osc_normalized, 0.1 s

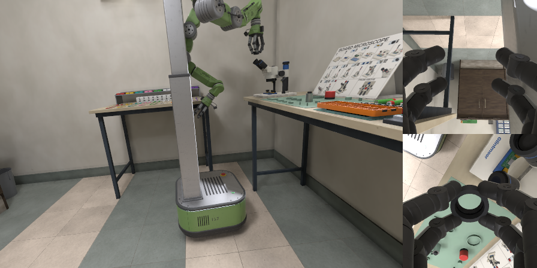R 394 68 1120, 2 -1 -100, 86 52 1, 15, tips 19 -15 146, 18 16 146, -18 16 146, -18 -16 146. L -12 205 732, -67 8 -74, -11 -99 0, 50, tips 18 33 147, 18 -33 147, -18 -33 147, -18 33 147. Base. Camera -150 -1167 943, 11 96 -26, 99 -14 -8

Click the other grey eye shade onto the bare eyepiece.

[-0.006, 0.042, -0.040, -0.006, -0.165, -0.046, 1.00, 0.000, 0.000, 0.000, 0.000, 0.000, 0.000, 0.000, 0.000, 0.000, 0.000, 0.000, -0.006, 0.001, 0.003, -0.001, 0.000, 0.000, 0.000, 0.20, 0.000, 0.000, 0.000, 0.000, 0.000, 0.000, 0.000, 0.000, 0.000, 0.000, 0.000, 0.000, 0.000, 0.000, 0.000]
